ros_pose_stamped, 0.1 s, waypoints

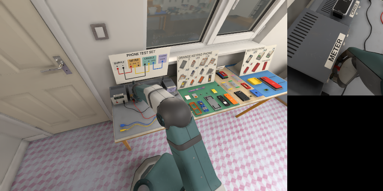R 253 630 21, -37 60 -71, 62 -41 -67, 0, tips 16 36 105, 19 56 107, 7 45 62. Base. Head 46 52. Camera -8 225 696, 43 44 -79, 72 -70 0
pose: {position: {x: 0.2527, y: 0.6300, z: 0.0212}, orientation: {x: -0.840, y: -0.389, z: 0.045, w: 0.376}}
gripper: {position: 0.0000}
thumb: {thumb_x: 0.0157, thumb_y: 0.0360, thumb_z: 0.1053}
index: {index_x: 0.0189, index_y: 0.0565, index_z: 0.1074}
middle: {middle_x: 0.0067, middle_y: 0.0454, middle_z: 0.0623}
base: {forward: 0.0000, left: 0.0000, turn_left: 0.000}
head: {pan: 0.802, tilt: 0.909}

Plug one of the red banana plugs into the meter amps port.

pose: {position: {x: 0.2526, y: 0.6328, z: 0.0212}, orientation: {x: -0.837, y: -0.392, z: 0.043, w: 0.379}}
gripper: {position: 0.0008}
thumb: {thumb_x: 0.0198, thumb_y: 0.0503, thumb_z: 0.0978}
index: {index_x: 0.0217, index_y: 0.0409, index_z: 0.0981}
middle: {middle_x: 0.0067, middle_y: 0.0440, middle_z: 0.0635}
base: {forward: -0.0002, left: 0.0000, turn_left: 0.001}
head: {pan: 0.796, tilt: 0.908}
